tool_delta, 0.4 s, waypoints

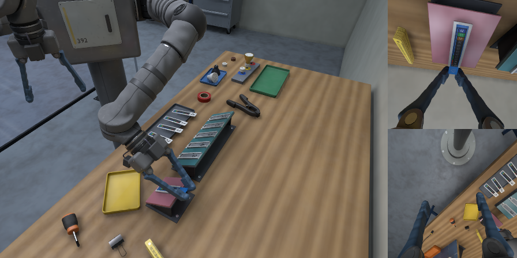R -391 376 570, 0 100 0, 92 0 39, 124. L -17 531 343, 68 62 -39, 50 -1 86, 16. Camera 623, 0 67 74, 100 -1 0

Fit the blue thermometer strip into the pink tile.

R500500500 L502500499500500500520
